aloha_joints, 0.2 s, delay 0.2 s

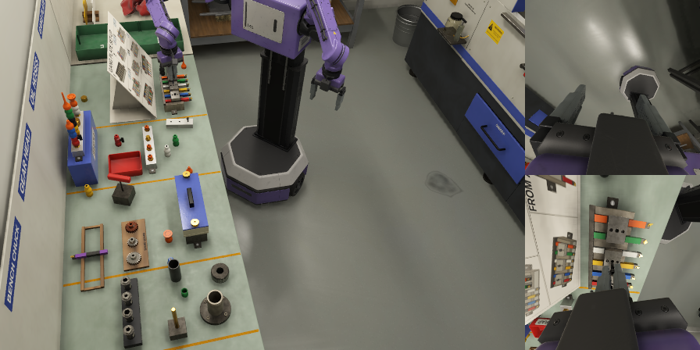R joints 87 60 92 112 -56 -109 -156, 468 -236 112, 0 0 -100, -90 44 1, 9. L joints 161 -14 -42 116 46 -72 -32, 380 431 246, 0 0 -100, 0 -100 0, 94. Torso joints 774. Base. Camera 1646 858 1351, -57 -30 -76, -52 85 6
[2.814, -0.238, -0.740, 2.028, 0.799, -1.253, -0.565, 1.00, 1.521, 1.048, 1.603, 1.960, -0.978, -1.910, -2.726, 0.09, 0.774, 0.000, 0.000, 0.000]

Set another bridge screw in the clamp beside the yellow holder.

[2.814, -0.238, -0.739, 2.028, 0.799, -1.253, -0.565, 1.00, 1.514, 1.048, 1.601, 1.958, -0.989, -1.901, -2.734, 0.00, 0.774, 0.000, 0.000, 0.000]
